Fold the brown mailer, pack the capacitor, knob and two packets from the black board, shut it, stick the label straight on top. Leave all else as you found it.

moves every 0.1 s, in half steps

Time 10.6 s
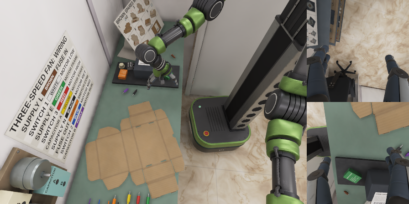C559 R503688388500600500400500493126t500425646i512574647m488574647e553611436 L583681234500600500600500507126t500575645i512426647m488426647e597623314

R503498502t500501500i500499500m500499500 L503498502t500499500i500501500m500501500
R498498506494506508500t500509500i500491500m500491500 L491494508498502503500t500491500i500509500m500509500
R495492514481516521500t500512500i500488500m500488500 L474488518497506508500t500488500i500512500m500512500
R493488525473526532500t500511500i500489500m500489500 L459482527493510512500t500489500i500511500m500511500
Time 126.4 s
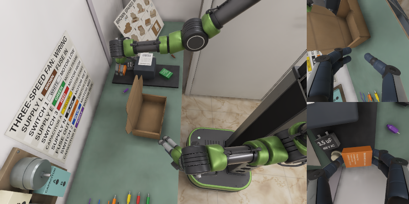C559 R444692423481598503484500401057t500462645i512536646m488537646e537621400 L503681303452562562541578453029t500524645i512477646m488477647e607646290

R569384504
R609418503496502500500
R639452501
R654478487
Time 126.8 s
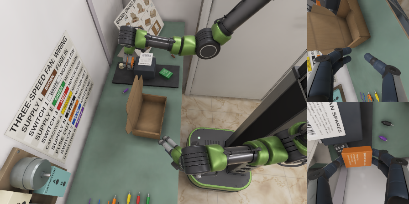C559 R461679423480598502483499401057t500462645i512536647m488536647e552633400 L503681303452562562541578453029t500524645i512477646m488477647e607646290

R655494465498502498500
R645500434
R630504408500502498500
R607506384500502498500
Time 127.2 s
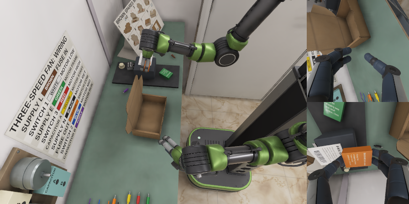C559 R483679412480598502482498402057t500462645i512536647m488536647e573643397 L503681303452562562541578453029t500524645i512477646m488477647e607646290

R583510369
R553510359500500500500
R523514354500496504500
R494514352499494506500
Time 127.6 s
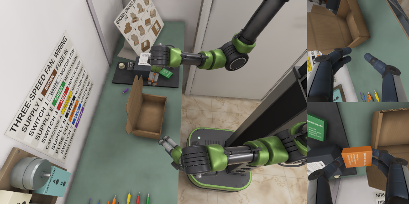C559 R491680390479598502483498402057t500462645i512536647m488536647e581645392 L503681303452562562541578453029t500524645i512477646m488477647e607646290

R472516354499492508500
R460514356497492506500
R454514356
R453514359
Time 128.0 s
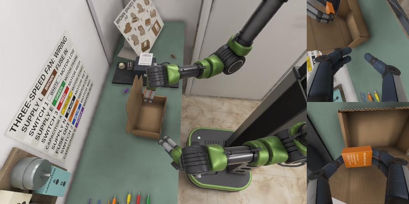C559 R484683367476597501486497401057t500462645i512536647m488536647e574643385 L503681303452562562541578453029t500524645i512477646m488477647e607646290

R451518361498500500500
R459536380500504496500
R469562411503510492500
R484586448503512490500 L502500502
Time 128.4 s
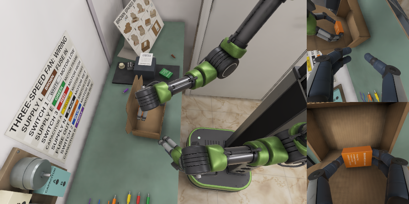C559 R478689350478598502484498401057t500462645i512536647m488536647e562636374 L503681303452562562541578453029t500524645i512477646m488477647e607646290

R493600475
R501594492
R504574500
R504548502
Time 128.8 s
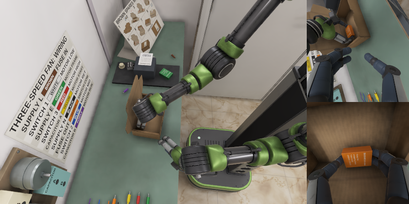C559 R477705346482598504480500402057t500462645i512536647m488536647e557632370 L503681303452562562541578453029t500524645i512477646m488477647e607646290

R502526502
hold
hold
hold
R502498502
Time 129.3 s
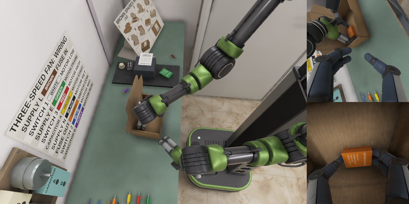C559 R477707346481598503480499402057t500462645i512536647m488536647e556631370 L503681303452562562541578453029t500524645i512477646m488477647e607646290

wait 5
R502496502t500506499i500495499m500495499
R502490502t500499500i500499500m500499500
R502462502t500498500i500502500m500502500
R502426504t500497500i500503500m500503500
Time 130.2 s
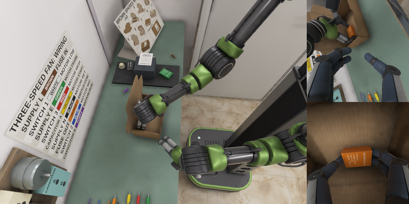C559 R477706346481598503480500402060t500460645i512537647m488537647e557632370 L503681303452562562541578453029t500524645i512477646m488477647e607646290

R508390513499494506500t500497500i500504500m500504500
R516374530497488508500t500495500i500506500m500506500
R537394570495484509500
R555426608497486506500
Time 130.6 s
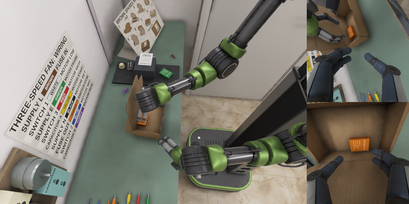C559 R478688350478597501486497401069t500456645i512542647m488542647e564637375 L503681303452562562541578453029t500524645i512477646m488477647e607646290

R571454638498490502500
R575470652500494498500
R570476659501498492500
R560480660503502488500
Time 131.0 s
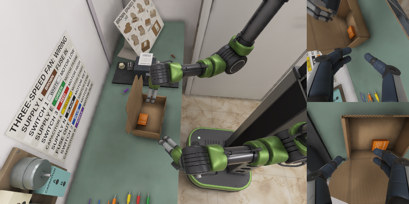C559 R488682370477597498490496401071t500455645i512544647m488544647e578644388 L503681303452562562541578453029t500524645i512477646m488477647e607646290

R532482661502502484500
R500486663502500482500
R461488660502496484500
R434492655500492486500
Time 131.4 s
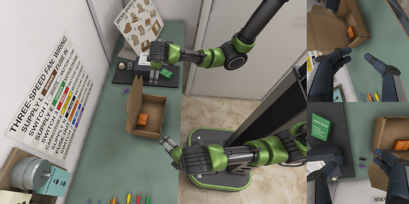C559 R491679399487599498490497401071t500455645i512544647m488544647e579645394 L503681303452562562541578453029t500524645i512477646m488477647e607646290

R411492648501488488500
R400494641503486490500
R389494632503484490500
R382498625505484491500
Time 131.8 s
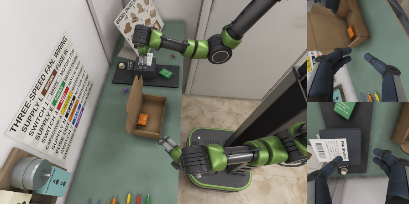C559 R476679421494600497497497400071t500455645i512544647m488544647e563639399 L503681303452562562541578453029t500524645i512477646m488477647e607646290

R381508617505484491500
R390526604505486493500
R417556579503490496500
R449580548
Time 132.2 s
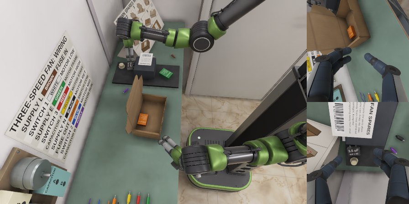C559 R460681437499600499504499400072t500455645i512544647m488544647e545627407 L503681303452562562541578453029t500524645i512477646m488477647e607646290

R477568523502496500500
hold
R498516502t500500501
hold
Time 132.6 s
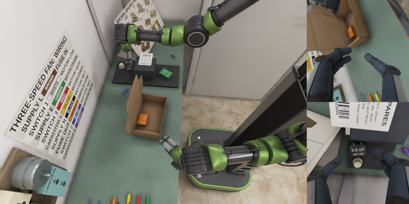C559 R455691441500600500506500400072t500455645i512544647m488544647e540624408 L503681303452562562541578453029t500524645i512477646m488477647e607646290

R502502500
hold
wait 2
R502498498
R502498496
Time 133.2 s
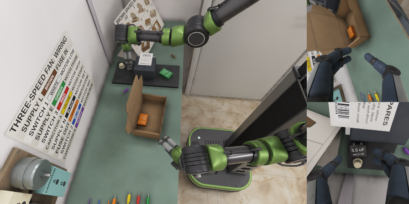C559 R455692441500600500506500400072t500455646i512544647m488544647e540624408 L503681303452562562541578453029t500524645i512477646m488477647e607646290

hold
hold
hold
R502512500t500503500i500496500m500496500
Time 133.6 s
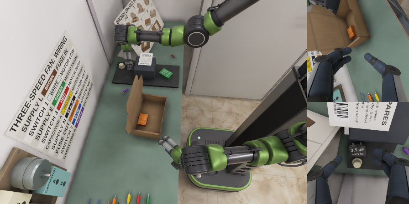C559 R455692441500600500506500400072t500455646i512544647m488544647e540624408 L503681303452562562541578453029t500524645i512477646m488477647e607646290

R502524500t500504500i500495500m500495500
R502536500i500495500m500495500
R502538500t500504500i500495500m500495500
R502540500t500505500i500495500m500495500
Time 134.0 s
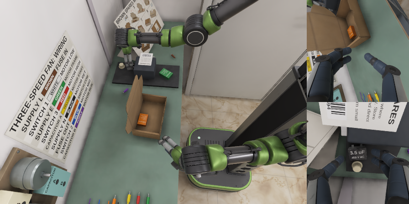C559 R455697441500600500506500400062t500459646i512538647m488538647e539623408 L503681303452562562541578453029t500524645i512477646m488477647e607646290

R502540500i500495500m500495500
R502540500t500505500i500495500m500495500
R504538500t500505500i500495500m500495500
R504526500t500505500i500495500m500495500
